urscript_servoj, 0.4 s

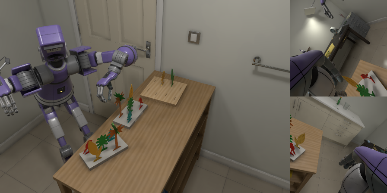R joints 158 78 -70 116 -81 108 -141, 377 -327 357, 0 0 -100, 100 0 0, 96, tips 15 -12 123, 21 106 124, 4 106 125, -13 107 122. L joints 137 47 -79 95 119 -62 -45, 541 70 293, 36 -18 -91, 1 98 -19, 20, tips 15 -29 124, 21 -64 126, 4 -64 125, -12 -65 122. Torso joints 363. Base. Camera 1410 -376 1042, -62 50 -61, 63 78 0
servoj([2.7622, 1.3569, -1.2218, 2.0170, -1.4145, 1.8852, -2.4567]) # right
rq_move(0) # right
set_thumb([0.015, -0.012, 0.123]) # right
set_index([0.021, 0.106, 0.124]) # right
set_middle([0.004, 0.106, 0.125]) # right
set_ring([-0.013, 0.107, 0.122]) # right
servoj([2.3957, 0.8183, -1.3756, 1.6643, 2.0763, -1.0761, -0.7831]) # left
rq_move(203) # left
set_thumb([0.015, -0.029, 0.124]) # left
set_index([0.021, -0.064, 0.126]) # left
set_middle([0.004, -0.064, 0.125]) # left
set_ring([-0.012, -0.065, 0.122]) # left
set_torso([0.363])
set_base([0.000, 0.000, 0.0000])

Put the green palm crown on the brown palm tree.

halt
